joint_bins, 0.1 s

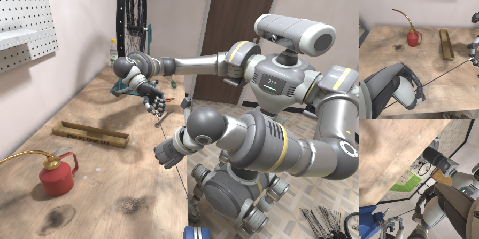R joints 80 54 -55 85 -47 88 1, 598 -176 1087, 36 90 -26, -85 20 -48, 0, tips 15 31 91, 16 45 92, 6 36 58, -8 35 51, -18 34 47. L joints 95 16 -69 67 94 -79 39, 645 -54 1045, -59 -32 -74, -79 42 45, 0, tips 14 -33 90, 16 -43 91, 6 -37 57, -8 -34 51, -18 -34 47. Torso joints 223. Camera 938 215 1413, -64 -55 -54, -71 69 13

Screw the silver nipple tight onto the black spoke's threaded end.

124 125 128 119 149 128 152 1 128 128 128 128 128 128 128 128 128 128 128 128 128 128 128 128 128 128 128 128 128 128 0 128 128 128 128 128 128 128 128 128 128 128 128 128 128 128 128
